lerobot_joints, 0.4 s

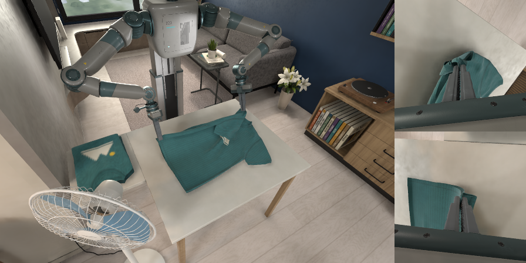R joints 54 61 -94 130 -153 71 -8, 480 -295 122, 42 0 -91, -91 0 -42, 5. L joints 71 60 -114 130 26 -65 -146, 483 304 123, 42 0 -91, 76 54 36, 3. Torso joints 826. Base. Camera 1283 -526 968, -62 37 -70, 48 87 3
{"right_j1.pos": 53.9, "right_j2.pos": 61.0, "right_j3.pos": -93.7, "right_j4.pos": 130.4, "right_j5.pos": -152.6, "right_j6.pos": 70.9, "right_j7.pos": -7.8, "right_grip.pos": 4, "left_j1.pos": 70.6, "left_j2.pos": 60.2, "left_j3.pos": -114.5, "left_j4.pos": 130.0, "left_j5.pos": 25.9, "left_j6.pos": -64.7, "left_j7.pos": -146.0, "left_grip.pos": 3, "t1.pos": 825.9, "forward.pos": 0.0, "left.pos": 0.0, "turn_left.pos": 0.0}

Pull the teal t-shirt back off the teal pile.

{"right_j1.pos": 49.2, "right_j2.pos": 61.4, "right_j3.pos": -97.9, "right_j4.pos": 131.8, "right_j5.pos": -157.8, "right_j6.pos": 70.3, "right_j7.pos": -3.9, "right_grip.pos": 0, "left_j1.pos": 65.7, "left_j2.pos": 60.2, "left_j3.pos": -117.9, "left_j4.pos": 131.3, "left_j5.pos": 21.1, "left_j6.pos": -64.9, "left_j7.pos": -146.7, "left_grip.pos": 2, "t1.pos": 825.7, "forward.pos": 0.0, "left.pos": 0.0, "turn_left.pos": 0.0}
